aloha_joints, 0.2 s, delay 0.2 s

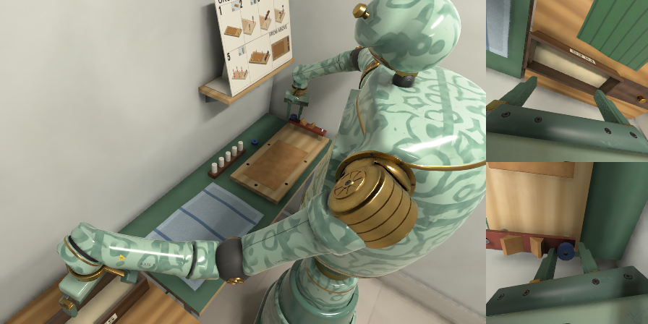R joints 38 77 -68 64 113 -66 85, 324 -638 91, 0 0 -100, 99 11 0, 41. L joints 38 5 28 81 39 -126 16, 530 418 180, 26 -1 -97, 0 100 -1, 110. Torso joints 448. Base. Camera 125 608 882, 24 -70 -67, -92 -38 6
[0.667, 0.086, 0.491, 1.408, 0.689, -2.204, 0.273, 1.00, 0.663, 1.352, -1.195, 1.124, 1.969, -1.147, 1.483, 0.37, 0.448, 0.000, 0.000, 0.000]

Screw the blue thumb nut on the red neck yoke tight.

[0.667, 0.086, 0.491, 1.408, 0.689, -2.204, 0.273, 1.00, 0.609, 1.344, -1.118, 1.120, 1.955, -1.170, 0.573, 0.37, 0.448, 0.000, 0.000, 0.000]
